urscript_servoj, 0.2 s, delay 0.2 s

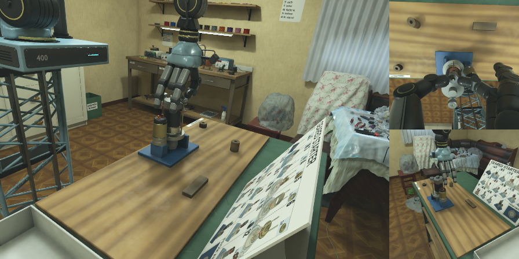R joints -14 27 -3 122 3 31 107, 591 111 222, 0 0 -100, -13 -99 0, 16, tips 0 -22 158, 30 97 176, 0 17 160, -30 94 177. Torso joints 629. Base. Camera 913 -563 426, -35 86 -38, 91 41 10
servoj([-0.2455, 0.4786, -0.0467, 2.1258, 0.0473, 0.5324, 1.8612])
rq_move(228)
set_thumb([0.000, -0.022, 0.158])
set_index([0.030, 0.097, 0.176])
set_middle([0.000, 0.017, 0.160])
set_ring([-0.030, 0.094, 0.177])
set_torso([0.629])
set_base([0.000, 0.000, 0.0000])

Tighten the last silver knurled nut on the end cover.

servoj([-0.4490, 0.4911, -0.2824, 2.1324, 0.2554, 0.5408, 2.5225])
rq_move(253)
set_thumb([0.000, -0.017, 0.156])
set_index([0.030, 0.098, 0.176])
set_middle([0.000, 0.009, 0.157])
set_base([0.000, 0.000, 0.0005])
